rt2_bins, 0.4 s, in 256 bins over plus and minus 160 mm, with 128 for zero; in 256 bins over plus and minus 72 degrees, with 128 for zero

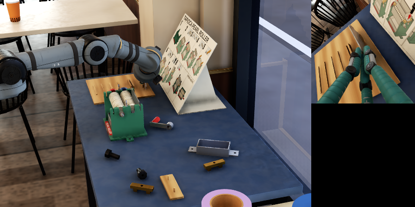R 719 423 46, 6 80 -59, 99 1 12, 7. Base. Camera 317 -1519 880, 21 88 -43, 97 -24 -4

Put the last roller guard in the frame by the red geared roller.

0 125 126 157 128 128 128 254 128 128 128
